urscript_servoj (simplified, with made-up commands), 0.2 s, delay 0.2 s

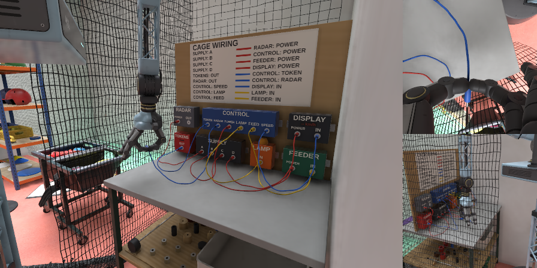R joints -47 59 4 121 -39 -5 -96, 355 421 120, -5 13 -99, -100 -7 4, 0, tips 0 -13 158, 30 99 174, 0 8 160, -30 104 173. Torso joints 793. Base. Camera 228 -478 390, 38 90 -22, 92 -39 0
servoj([-0.8236, 1.0283, 0.0754, 2.1152, -0.6838, -0.0891, -1.6690])
rq_move(255)
set_thumb([0.000, -0.013, 0.158])
set_index([0.030, 0.099, 0.174])
set_middle([0.000, 0.008, 0.160])
set_ring([-0.030, 0.104, 0.173])
set_torso([0.793])
set_base([0.000, 0.000, 0.0000])

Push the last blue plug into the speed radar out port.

servoj([-0.7609, 0.9521, 0.1429, 2.0431, -0.5516, 0.0600, -1.5128])
set_thumb([0.000, -0.005, 0.153])
set_index([0.030, 0.100, 0.174])
set_middle([0.000, -0.007, 0.151])
set_ring([-0.030, 0.111, 0.168])
